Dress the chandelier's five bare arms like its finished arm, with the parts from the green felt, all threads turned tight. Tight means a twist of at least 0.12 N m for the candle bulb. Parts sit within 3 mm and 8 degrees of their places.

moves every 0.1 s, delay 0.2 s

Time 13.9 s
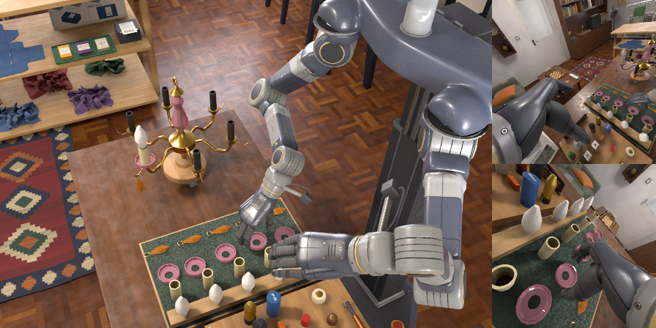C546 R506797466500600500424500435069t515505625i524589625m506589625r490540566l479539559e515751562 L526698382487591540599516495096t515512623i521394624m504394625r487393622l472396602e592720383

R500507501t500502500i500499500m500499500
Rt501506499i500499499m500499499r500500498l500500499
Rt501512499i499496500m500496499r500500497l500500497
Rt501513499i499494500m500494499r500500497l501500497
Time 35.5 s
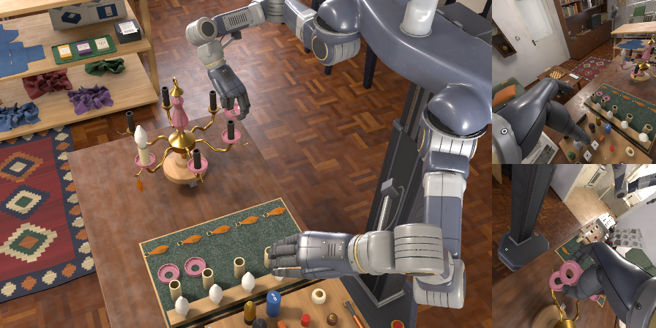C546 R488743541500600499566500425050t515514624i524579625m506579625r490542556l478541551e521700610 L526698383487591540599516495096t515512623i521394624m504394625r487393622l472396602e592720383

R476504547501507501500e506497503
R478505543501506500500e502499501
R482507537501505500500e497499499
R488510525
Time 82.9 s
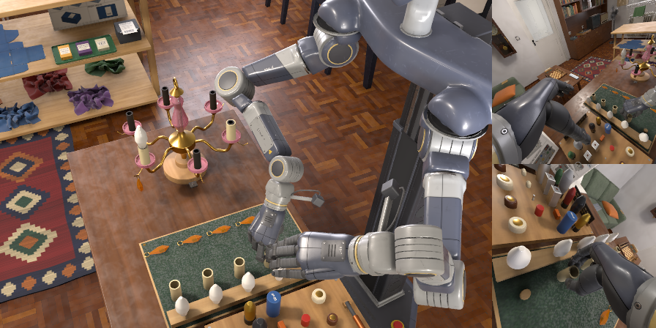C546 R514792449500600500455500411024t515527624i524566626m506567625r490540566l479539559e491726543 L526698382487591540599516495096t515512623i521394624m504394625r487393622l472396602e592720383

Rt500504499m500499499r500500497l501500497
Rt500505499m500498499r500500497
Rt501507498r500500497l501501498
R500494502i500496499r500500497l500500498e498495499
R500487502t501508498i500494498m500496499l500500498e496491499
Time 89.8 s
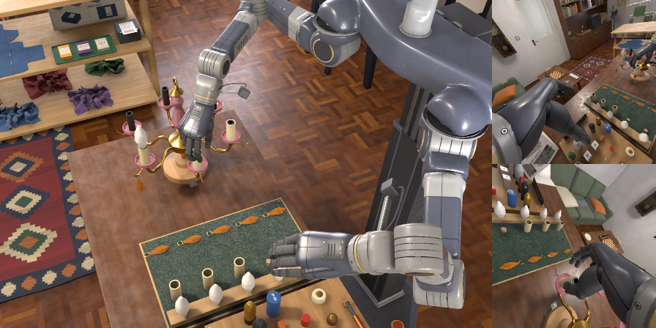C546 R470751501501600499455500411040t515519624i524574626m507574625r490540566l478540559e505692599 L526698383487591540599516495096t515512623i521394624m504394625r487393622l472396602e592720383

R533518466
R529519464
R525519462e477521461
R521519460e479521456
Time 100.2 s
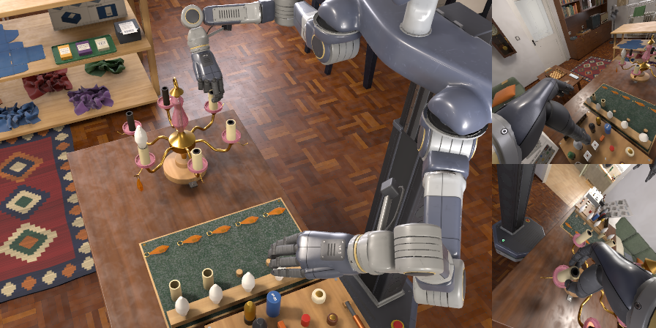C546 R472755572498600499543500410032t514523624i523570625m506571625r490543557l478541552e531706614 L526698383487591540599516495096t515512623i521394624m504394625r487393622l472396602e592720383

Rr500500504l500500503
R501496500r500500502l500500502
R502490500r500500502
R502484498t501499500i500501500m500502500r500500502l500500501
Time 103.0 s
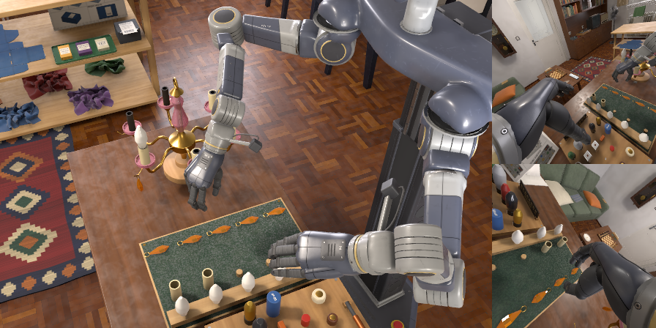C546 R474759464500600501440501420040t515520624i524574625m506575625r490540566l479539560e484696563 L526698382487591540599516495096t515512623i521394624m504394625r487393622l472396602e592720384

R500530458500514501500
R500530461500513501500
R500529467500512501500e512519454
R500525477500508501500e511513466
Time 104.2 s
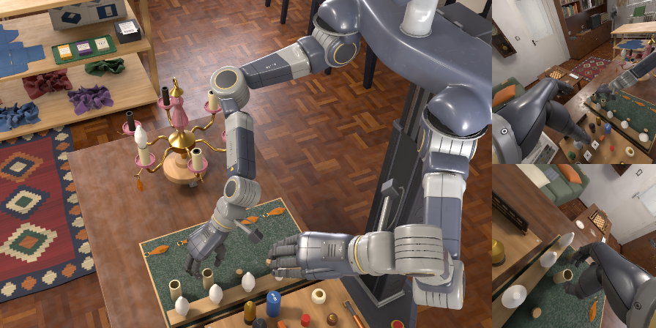C546 R474784432500600500416500445040t515520624i524574625m506575625r490540566l479539560e488713523 L526698382487591540599516495096t515512623i521394624m504394625r487393622l472396602e592720383

R500510502
R500515502
R501515501t500507500i500492500m500492500
R500511501t500511500i500489500m500489500
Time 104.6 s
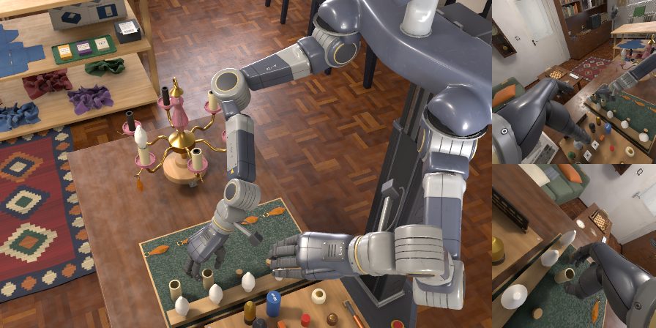C546 R474788432500600500416500446040t515520624i524574625m506575625r490540566l479539560e489714523 L526698382487591540599516495096t515512623i521394624m504394625r487393622l472396602e592720383

R500507502t500507500i500492500m500492500
Rt500503500i500499500m500499500r500501499
Rt500507498i500498499m500498499r500500497l500500498
Rt501513497i499496499m500495498l501500497
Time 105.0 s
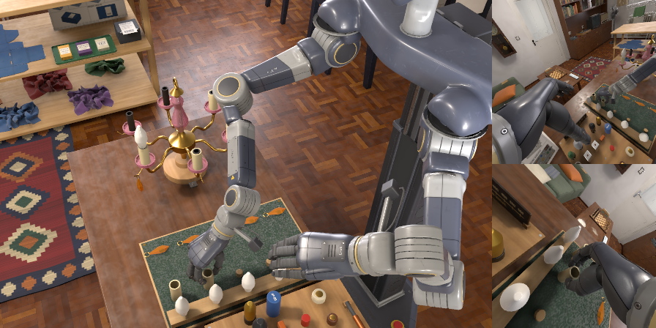C546 R474792432500600500416500445023t515527624i524565625m506566625r490540566l479539560e490717522 L526698382487591540599516495096t515512623i521394624m504394625r487393622l472396602e592720383

Rt501511497i499495499r500500497
Rt501511497i499494498m500493497r500500497l501501497
Rt500507499i500495499m500494499r500500497
R501499501i500496499r500500497l500500498
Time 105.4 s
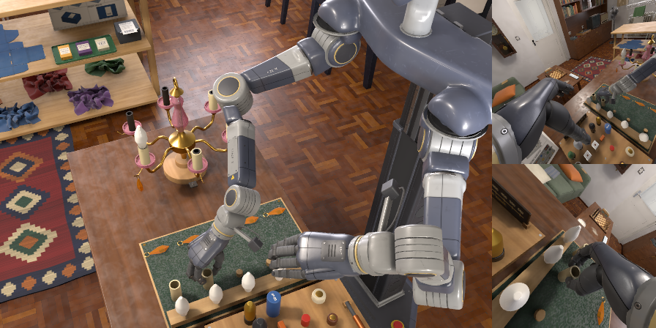C546 R474792432500600500416500445021t516530624i523565625m506567625r490540563l479539557e490717522 L526698382487591540599516495096t515512623i521394624m504394625r487393622l472396602e592720383

Rr500500497l500500498
Rt500508498l500500498
hold
Rr499501498l500501498
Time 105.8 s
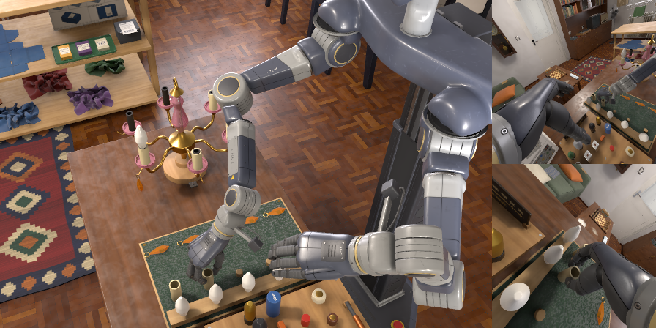C546 R474792432500600500416500445021t515529624i524564625m506566625r491540559l479540554e490717522 L526698382487591540599516495096t515512623i521394624m504394625r487393622l472396602e592720383

R500499502
hold
Rm500495498r500502499l500501499
R501494501
R501487502
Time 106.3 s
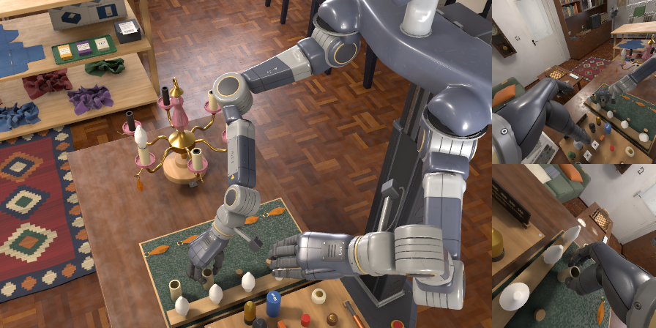C546 R474792432500600500416500445021t515529624i524564625m506566625r490541557l478541551e490717522 L526698382487591540599516495096t515512623i521394624m504394625r487393622l472396602e592720383

R500479504e495489505
R499473508e493486509
R499468519e490483519
R497464530500502500500e488481530
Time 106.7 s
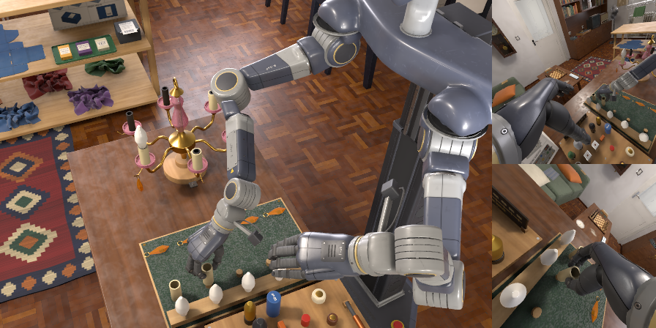C546 R474785433500600500416500445021t515529624i524564625m506566625r490542556l478542551e489714523 L526698382487591540599516495096t515512623i521394624m504394625r487393622l472396602e592720383

R496464537t500509497r500501500e490483534
R496466540500502499500t501511497m500494498e492482539
R496467542500503499500t501512497i499496499e495482540
R496468543500503500500t501513497i499495499m499493497e498482541
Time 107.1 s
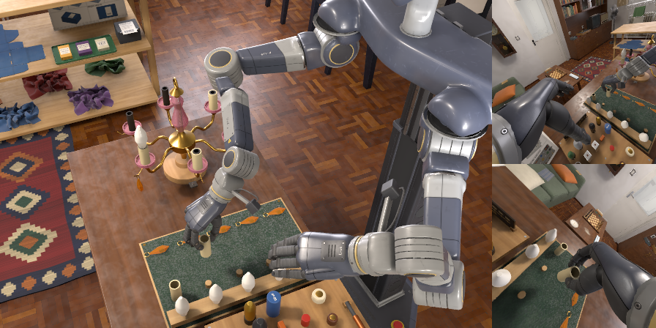C546 R472770446499600500415499447021t516529624i524564625m506566625r490543556l478542551e484707536 L526698382487591540599516495096t515512623i521394624m504394625r487393622l472396602e592720383

R496469543500503500500
R496470544501503499500
R494471544501502499500e508484541
R492472544500503500500e511483543
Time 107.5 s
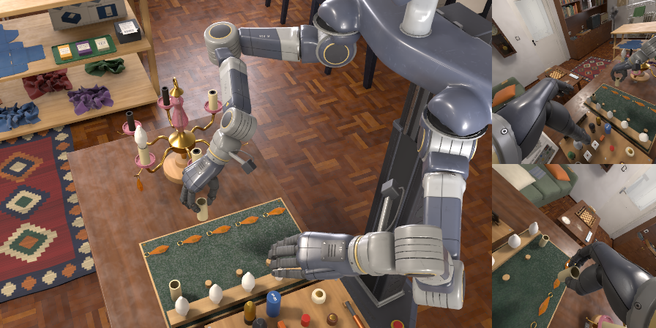C546 R470756465500600499413499451020t516530624i524564625m506566625r490543556l478542551e483699554 L526698382487591540598516495096t515512623i521394624m504394625r487393622l472396602e592720383

R490474545500503500500e514484542
R488476545501503499500e517487540 Le498500498
R485476544501503500500e520488539
R482479544500503500500t500510497i499496499m500494498e522491535
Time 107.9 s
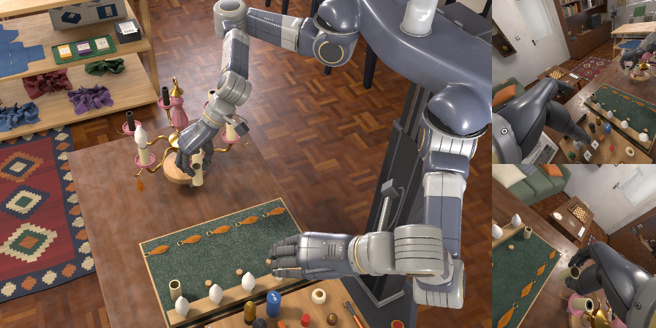C546 R466744484500600500411500455020t516530624i524564625m506566625r490543556l478542551e488692574 L526698382487591540599516495096t515512623i521394624m504394625r487393622l472396602e592720384

R478483544500503500500t499508497m501495498e523493532
R475485543500503500500t499508498i500497499e522495527
R472488542500503500500e519500521
R469491540500503500500e516502517
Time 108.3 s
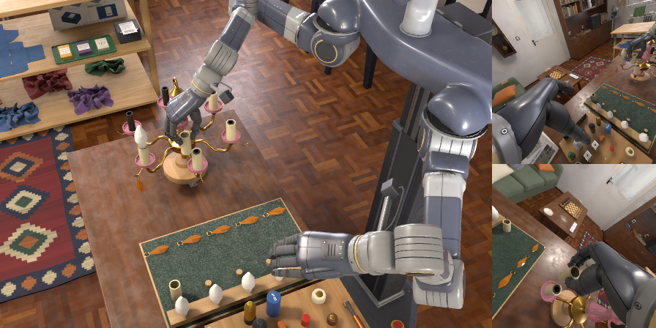C546 R457736504500600500409500459021t515529624i523564625m506566625r490543556l478542551e497687590 L526698383487591540599516495096t515512623i521394624m504394625r487393622l472396602e592720383

R466495538500503500500e512503512
R463498536500503500500t501511497i499497499m499494498e507505507
R462499535501503500500t501512497i499496499e501505501
R462501534t501513496m499493498e500505500
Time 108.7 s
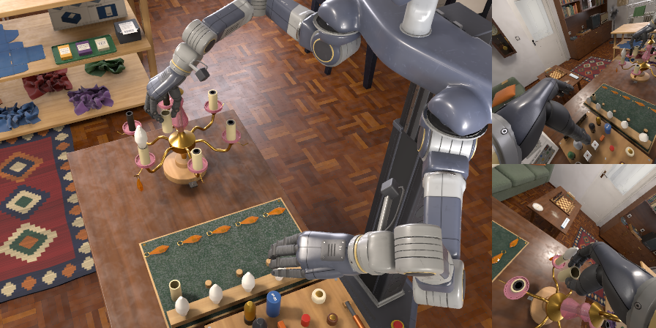C546 R442732521500600500407500463021t515529624i524564625m507566625r490543556l478542551e505688599 L526698383487591540599516495096t515512623i521394624m504394625r487393622l472396602e592720383

R462504533500502501500t501514496i499494498m500492497e496507497
R462505533500503501500e494506495
R465506530500503501500e493508493
R471508526e493508493
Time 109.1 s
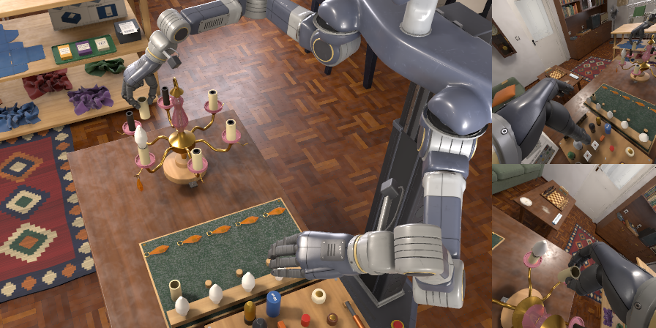C546 R424734536500600500406500467020t515530624i523564625m506566625r490543556l478542551e505690599 L526698383487591540599516495096t515512623i521394624m504394625r487393622l472396602e592720383

R481510517
R491509509
R497504503t501511497i500496499m500493497
Rt501509498i500497500m500494498
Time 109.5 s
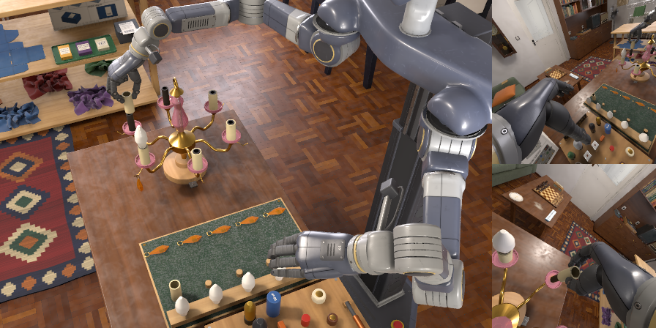C546 R412738545500600500405500468020t515530624i523564625m506566625r490543556l478542551e503694597 L526698383487591540599516495096t515512623i521394624m504394625r487393622l472396602e592720383

hold
Rt500509498
Ri499496499
hold
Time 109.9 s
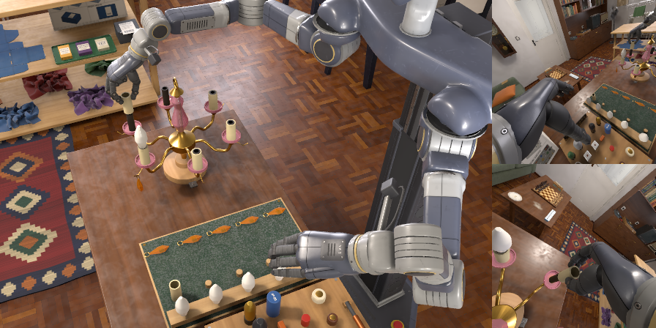C546 R411739546500600500405500469021t516529624i524564625m506566625r490543556l478542551e503695596 L526698383487591540599516495096t515512623i521394624m504394625r487393622l472396602e592720383

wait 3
R502501498499500499500
R502503498
R501504499
R501503499
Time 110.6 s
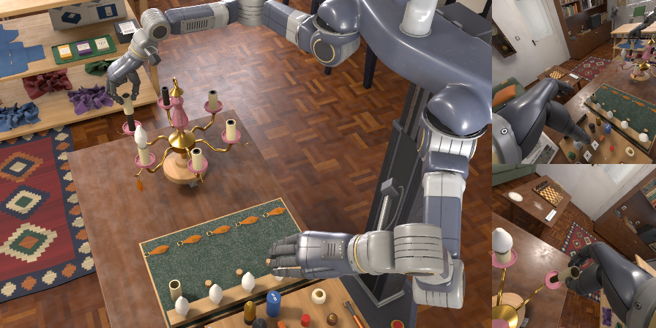C546 R412739545501600499405500469021t516529624i524564625m506566625r490543556l478542551e502695596 L526698383487591540599516495096t515512623i521394624m504394625r487393622l472396602e592720383

R501503500
R502503500
hold
R501500500
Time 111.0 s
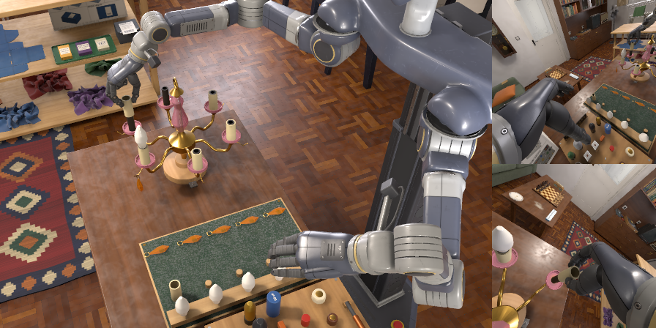C546 R412741545501600499405500469021t516529624i524564625m506566625r490543556l478542551e502696596 L526698383487591540599516495096t515512623i521394624m504394625r487393622l472396602e592720383

hold
hold
R501506500
R502513500
R502522500
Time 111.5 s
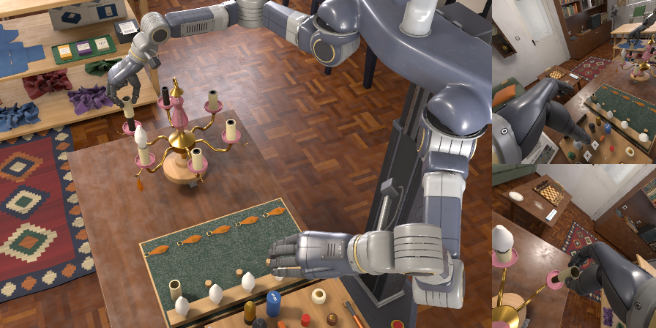C546 R412742545501600499405500469021t516529624i524564625m506566625r490543556l478542551e502696596 L526698383487591540599516495096t515512623i521394624m504394625r487393622l472396602e592720383

R501527501t500507498i500497499m500496499e500512498
R501524501t500502500i500499500m500499500e500509498
R501516500t500499500i500501500m500501500
R501508500t500498500i500502500m500502500
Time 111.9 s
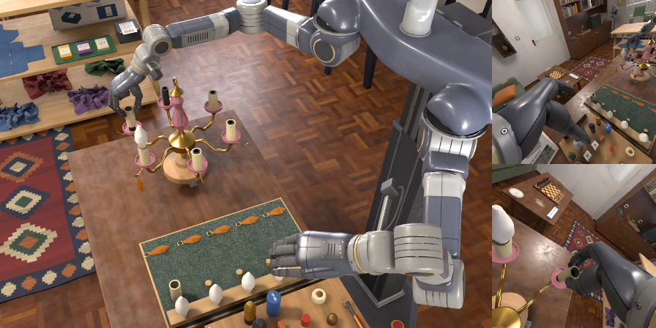C546 R412752545501600499405501469021t515529624i524564625m507566625r490543556l478542551e503701596 L526698383487591540599516495096t515512623i521394624m504394625r487393622l472396602e592720383

Rt500497500i500504500m500503500
Rt500496500i500505500m500504500
Rt500494500i500507500m500505500r500498503l500499504
Rr500497504l500499503
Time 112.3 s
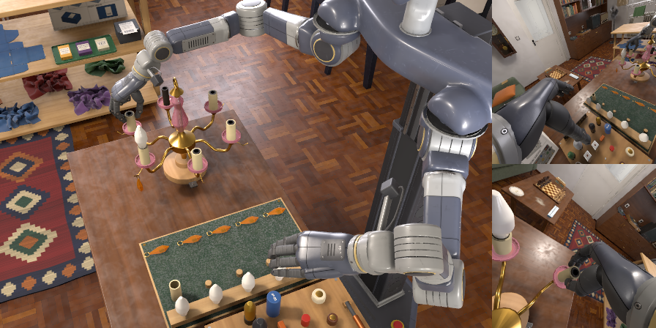C546 R412756545501600499405500469027t515526624i524567625m507569625r490543556l478542551e503703595 L526698383487591540599516495096t515512623i521394624m504394625r487393622l472396602e592720383

Rr500498506l501498506
R501498500l500499503
R501492500l500500503
R501486500t500498500i500501500m500501500r500500502l500500502
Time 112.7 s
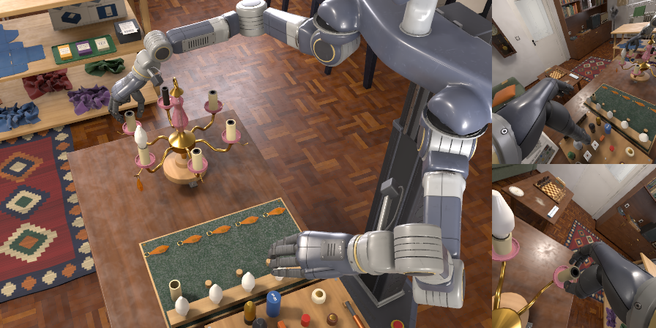C546 R412756545501600499405500469037t515521624i524573625m507573625r490540562l479540556e503703595 L526698383487591540599516495096t515512623i521394624m504394625r487393622l472396602e592720383

R502482498r500500502
R501480493t500499500r500500502
R500479479500499500500r500500502l501500501
R499480465500498500500e483486483
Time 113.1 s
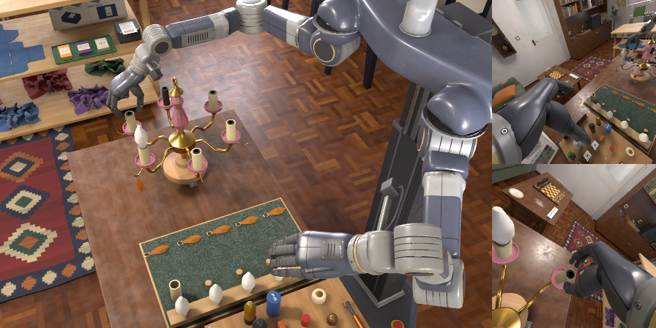C546 R412749544500600499405500469040t515519624i524574625m507574625r490540564l478540558e503701596 L526698383487591540599516495096t515512623i521394624m504394625r487393622l472396602e592720383

R498480456500496500500e482485479
R499481452500495500500e479486474
R499481450500494500500
R499480450500494500500
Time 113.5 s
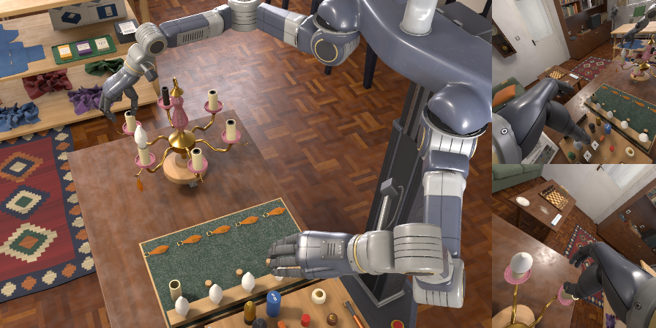C546 R411741528501600499407500464040t515519624i524574625m507574625r490540566l479540559e497695589 L526698383487591540599516495096t515512623i521394624m504394625r487393622l472396602e592720383

R499481449500493501500
R501485449500493501500e484491465
R504489448500493500500e485492462
R507494448500493500500e488495463
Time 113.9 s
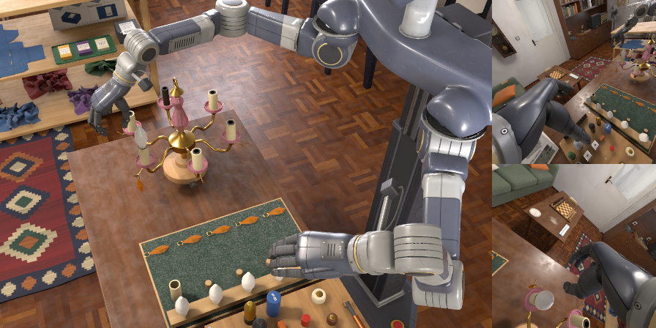C546 R410733505501600500411500455040t515519624i524574625m507574625r490540566l479540559e488691576 L526698383487591540599516494096t515512623i521394624m504394625r487393622l472396602e592720383

R510501448500493500500e492501466
R513506449499493501500e493503467
R518512452499492501500e494507470
R521516455500492500500e496509472
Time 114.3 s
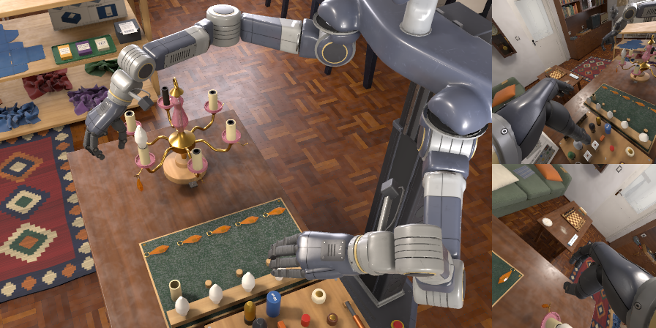C546 R413732481501600500416501446040t515519624i524574625m507574625r490540566l479540559e483688560 L526698382487591540599516495096t515512623i521394624m504394625r487393622l472396602e592720383

R523521458500492500500e498509474
R524526461500493501500
R526528463500493501500
R527530465499492500500
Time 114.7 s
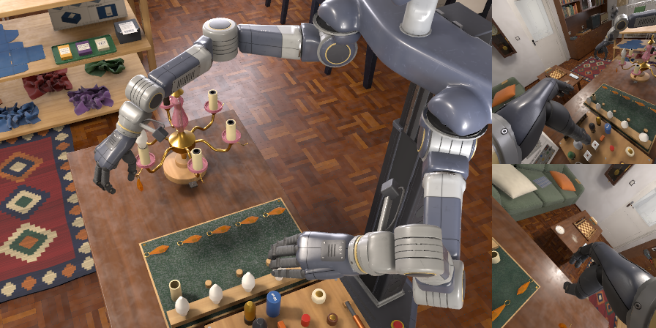C546 R423740461501600500423501436040t515519624i524574625m507574625r490540566l479540559e482691548 L526698382487591540599516495096t515512623i521394624m504394625r487393622l472396602e592720383

R527532468499493500500
R528533470500493500500e503515478
R528533470500493500500e504514476
R527534470500493501500e506516475
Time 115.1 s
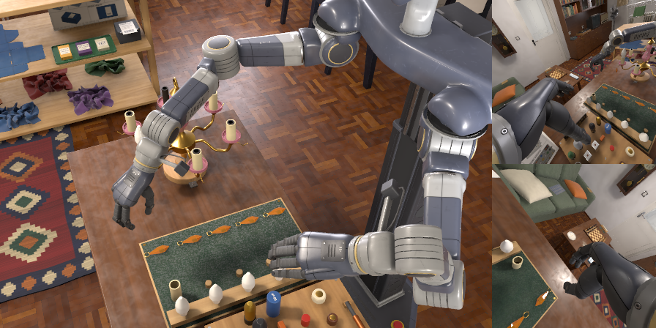C546 R435755445501600500431500428040t515519624i524574625m507574625r490540566l479540559e482699539 L526698382487591540599516495096t515512623i521394624m504394625r487393622l472396602e592720383

R527535471499493501500e507518474
R526535472499494500500
R524534475500495500500
R520532479500496500500
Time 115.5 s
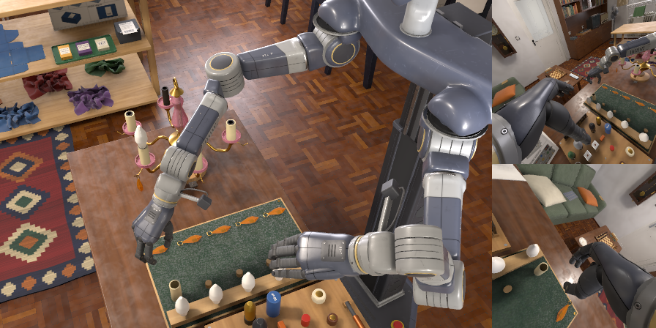C546 R447770432500600500439500421040t515519624i524574625m507574625r490540566l479540559e485706529 L526698382487591540599516495096t515512623i521394624m504394625r487393622l472396602e592720383

R513524487
R506515495499499500500
R502507500
hold
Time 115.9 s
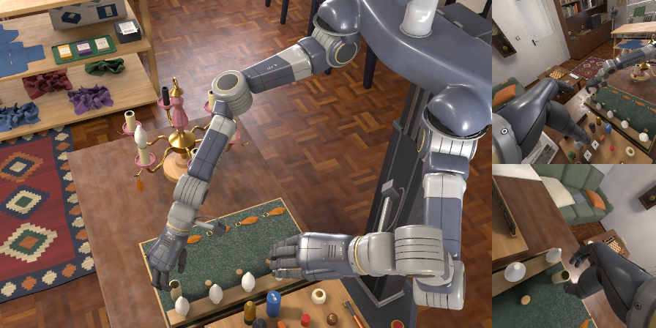C546 R454783423500600501443501418040t515519624i524574625m507574625r490540566l479540559e490713519 L526698382487591540599516495096t515512623i521394624m504394625r487393622l472396602e592720383

hold
hold
hold
hold
hold
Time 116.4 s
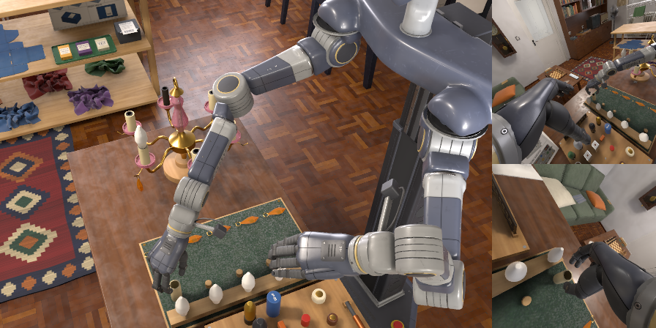C546 R454784423500600500444500417040t515519624i524574625m507574625r490540566l479540559e490714518 L526698382487591540599516495096t515512623i521394624m504394625r487393622l472396602e592720383

R500498503
hold
R501499502
hold
hold
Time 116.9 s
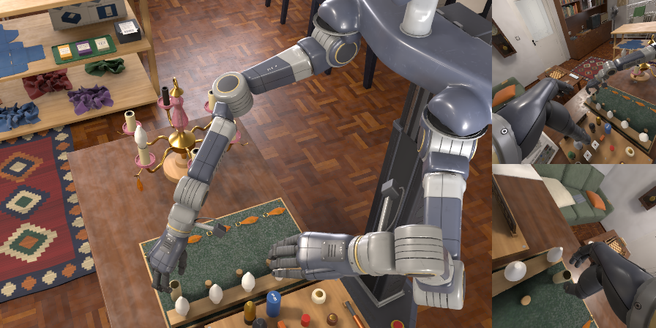C546 R454784423500600500444500417040t515519624i524574625m507574625r490540566l479540559e490714519 L526698382487591540599516495096t515512623i521394624m504394625r487393622l472396602e592720383

R501503502
R501507503
R500513503
R500516502t500504500i500495500m500496500
R501514501t500512500i500488500m500488500e505504495
